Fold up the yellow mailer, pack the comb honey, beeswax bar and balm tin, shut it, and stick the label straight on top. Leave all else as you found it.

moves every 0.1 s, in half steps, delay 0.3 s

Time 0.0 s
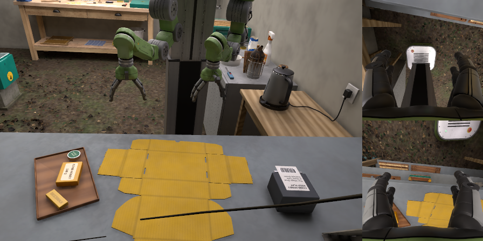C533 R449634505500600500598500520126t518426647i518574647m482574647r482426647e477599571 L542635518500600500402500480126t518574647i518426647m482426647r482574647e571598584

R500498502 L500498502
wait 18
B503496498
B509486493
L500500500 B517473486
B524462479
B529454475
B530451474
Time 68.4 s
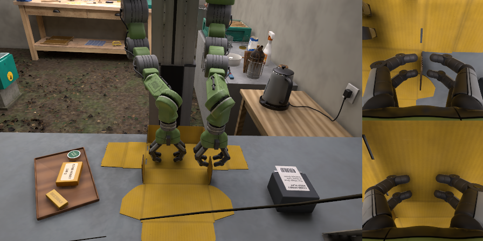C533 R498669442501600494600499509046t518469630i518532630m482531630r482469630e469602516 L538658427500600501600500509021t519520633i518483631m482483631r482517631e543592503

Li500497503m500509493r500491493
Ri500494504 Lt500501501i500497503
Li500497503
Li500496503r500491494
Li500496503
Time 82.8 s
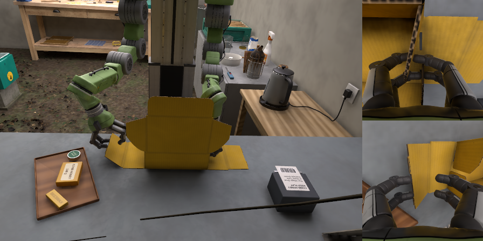C533 R446656445536593501593464505041t518474627i518531631m482531630r482474627e440601519 L537667449499600492600501504000t518488630i518474638m482492624r482509625e544612530

Rt501503502r500499503
hold
Rr500502501
Rt500507500r500503500
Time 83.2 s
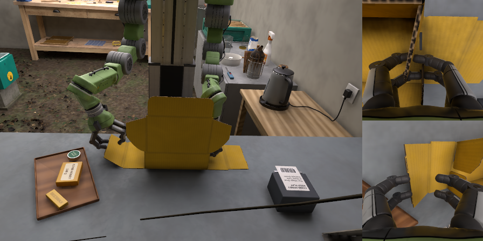C533 R446656445535594501593465505046t518469631i518531631m482531630r482469631e440601519 L537667449500600492600501504000t518488630i518474638m482492624r482509625e544612530

Rt500507499r500504499
R514510501t500508499
R508508501r500505499
R498510500500502502500t500508500r500505499
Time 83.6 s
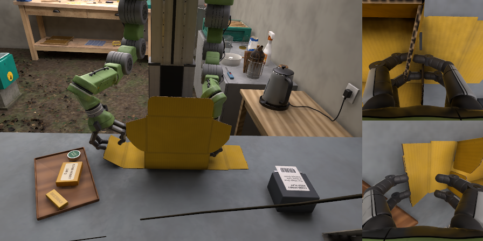C533 R446656445535594501594465505049t519466632i518531631m482531630r482466633e440601519 L537667449499600492600501504000t518488630i518474638m482492624r482509625e544612530

R488516499499502508500
R482528499501500512500r500501499
R482540499501500516500t500502500r500498499
R490544499499500516500r500498500
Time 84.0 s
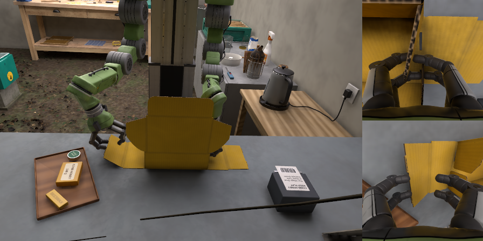C533 R445657445535594501594465505045t519470631i518531631m482531630r482470631e440601519 L537667449499600492600501504000t518488630i518474638m482492624r482509625e544612530

R496542500499500514500t500496500r500498500
R504530500499500510500t500495499
R512516501t500495499
R520508500
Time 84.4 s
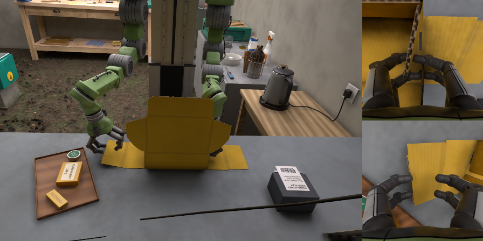C533 R441664445525597502597475505041t519475632i518531631m482531630r482470630e441605519 L537667449499600492600501504000t518488630i518473638m482492624r482509625e544612530

R528504500
R530496500500500498500
R530488500501500492500t500504499
R530474500501500482500t499508499r500508499
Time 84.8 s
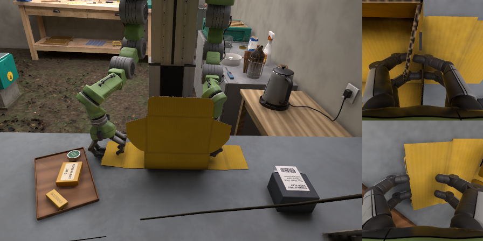C533 R443668445520598501598480505047t519468631i518531631m482531630r482468631e442607520 L537667449499600492600501504000t518488630i518473638m482492624r482509625e544612530

R528458500502500474500t499511498r500511498
R532446500502500468500t500513498r500514498
R534444501503500464500t500514498r500514498
R538448501503500462500t500512499r500513498
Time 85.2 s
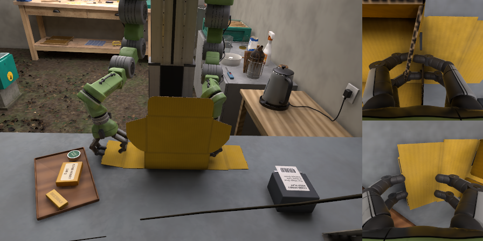C533 R445665445525597501597475505055t519460632i518531631m482531630r482460632e442605520 L537667449500600493600501504000t518488630i518474638m482492624r482509625e544612530

R530440498503500464500r500502500
R532442500502500468500r500498501
R536446501502500470500t500500501r500496501
R542452501502500472500t501499500r500496501
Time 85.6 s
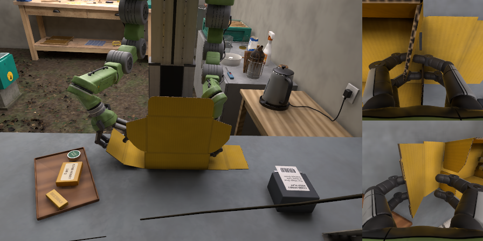C533 R452652446546589502588453504042t518474630i518531631m482531630r482473630e439599519 L537667449499600493600501504000t517488630i518473638m482492624r482509625e544612530

R546456502502500472500t501498500
R552462502502500476500t501497500
R554468502502500478500e510504503 Le498508506
R558476502502500480500t500498500
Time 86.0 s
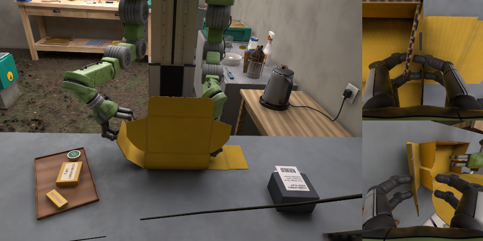C533 R460641446565576503576435504041t518474630i518531631m482531630r482471630e438594518 L537667449499600493600501504000t517488630i518473638m482492624r482509625e544612530

R562486503501500484500
R566494503501500488500t500499500
R566498501501500490500
R566504501t499499501
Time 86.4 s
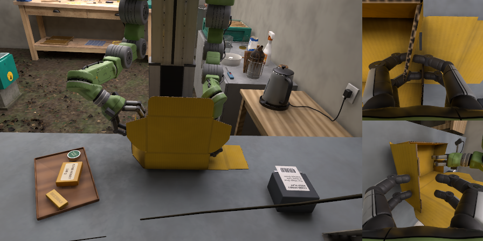C533 R471633447576565503565424503045t519470630i518531631m482531630r482469631e440594519 L537667449499600493600501504000t517488630i518473638m482492624r482509625e544612530

R564512503500500496500
R554514502
R540512501
R524508500
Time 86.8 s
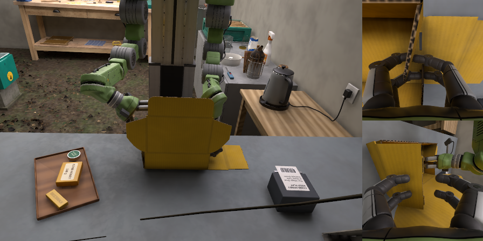C533 R485632447580560504560420503046t519469630i518531631m482531630r482469630e444596521 L537667449499600493600501504000t517488630i518473638m482492624r482509625e544612530

hold
Rt501501500
hold
hold
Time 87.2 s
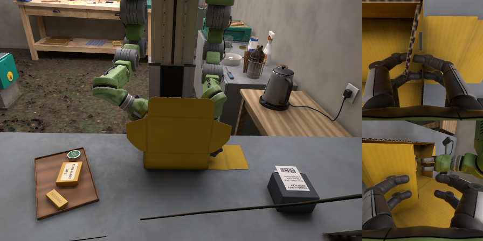C533 R493634448580560504559420503047t518468631i518531631m482531630r482469631e447598522 L537667449499600492600501504000t517488630i518473638m482492624r482509625e544612530

R490500503 L500530506498498498500
R471496508 L500530506496498498500
R445494512 L500530506496496498500
R419492512 L500530506496496496500
R401496507500500498500 L498530506496498496500
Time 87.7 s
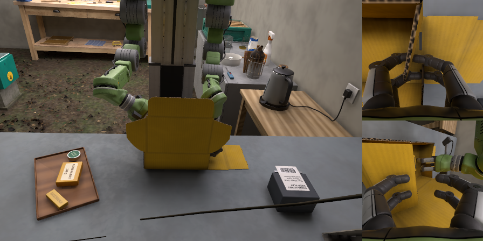C533 R493634448580559504559420503045t519470631i518531631m482531630r482469631e447598522 L537667449499600492600501504000t517488630i518473638m482492624r482509625e544612531

R394504500500498498500t499499500
R394510494500498498500 L500530506
R394514492500500498500e452492474 Le497510510
R398520494500500498500
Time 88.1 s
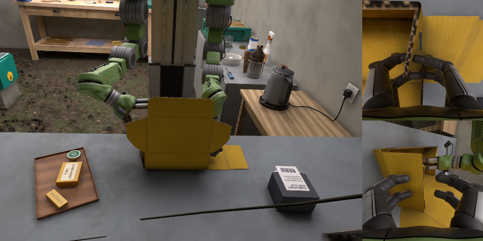C533 R477632450581559503559419503046t519470631i518531631m482531630r482469631e441596523 L537667449499599489600502504000t517488629i518473638m482492624r482508626e544613532

R404526495500500498500
R420544496
R440564495
R466574497
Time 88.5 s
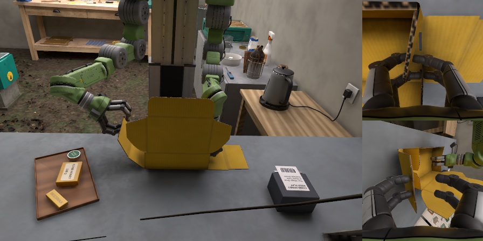C533 R455635449582557504557418503046t518469631i518531631m482531630r482469631e431594518 L537667449499599489600502503000t517488629i518473638m482492624r482508626e544613532

R490574499
R514562501500500502500
R534546501
R550526502
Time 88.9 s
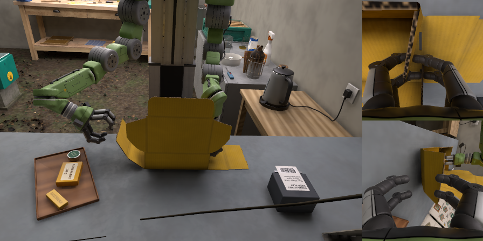C533 R442647449583556504556417503046t518469631i518531631m482531630r482469631e424596513 L537667449499599489600502503000t517488629i518473638m482492624r482508626e544613532

R562512503
R564502503
R562498503
R556496502
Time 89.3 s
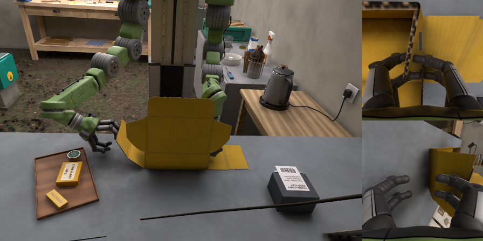C533 R447657449583556505556417503046t518469631i518531631m482531630r482469631e426603514 L537667449499599489600502503000t517488629i518473638m482492624r482508626e544613532

R550496500
R546494499
R542490501
R540486503500500502500
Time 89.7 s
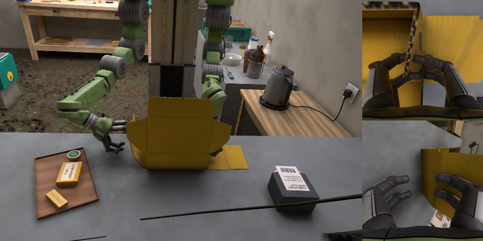C533 R460657450582557504556418503046t518469631i518531631m482531630r482469631e433606518 L537667449499599489600502503000t517488629i518473638m482492624r482508626e544613532

R538480501500500506500
R538480501499500510500
R540484501499500516500
R540494501500500524500i500500501m500500501
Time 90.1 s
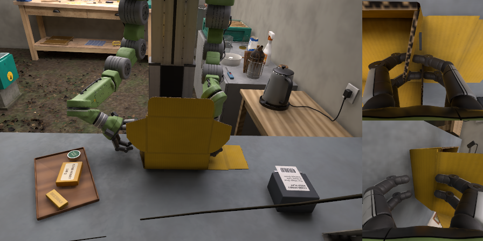C533 R468655450582557504557418503046t518469631i518531630m482531630r482469631e438607521 L537667449499599489600502503000t517488629i518473638m482492624r482508626e544613532

R542504501500500530500
R536516497496500532500i500502502
R525522492491500533500i500503503
R515526485485502533500
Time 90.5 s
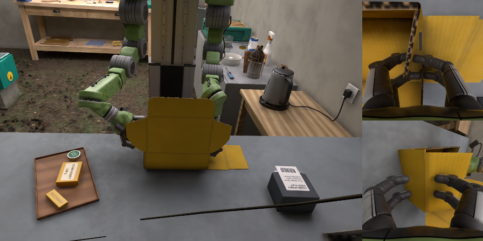C533 R476651450575566503566425503044t518469631i518529629m482530629r482469631e442606524 L537667449499599489600502503000t517488629i518473638m482492624r482508626e544613532

R509526483480504531500
R505526484476504528500
R505526486474504526500
R503524490476504520500i500498500
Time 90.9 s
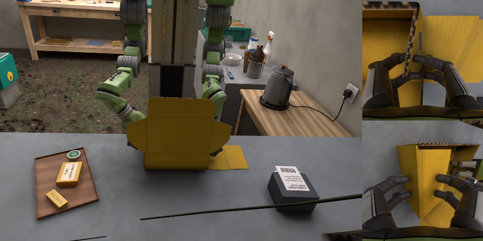C533 R481655449557582498582443507048t518468631i518532631m482531631r482469631e448608526 L537667449499599489600502503000t517488629i518473638m482492624r482508626e544613532

R502518494483502515500i500497499
R500512496489502509500t501501500
Ri500496499
Ri500496499
